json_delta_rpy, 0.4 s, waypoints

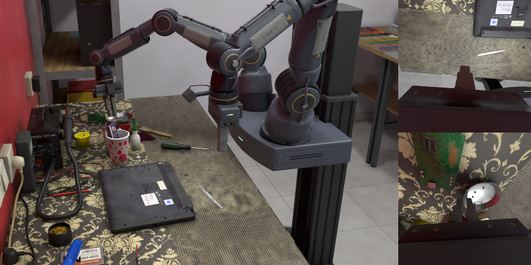R 567 -392 40, -12 32 -94, -94 -35 0, 10. L 340 383 233, 0 1 -100, 0 -100 -1, 0. Base. Camera 653 1405 747, -22 -89 -41, -97 24 1

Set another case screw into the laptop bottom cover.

{"right": {"position": {"x": -34.6, "y": -29.2, "z": -4.1}}, "left": {"position": {"x": 0.1, "y": 0.0, "z": 0.0}}}
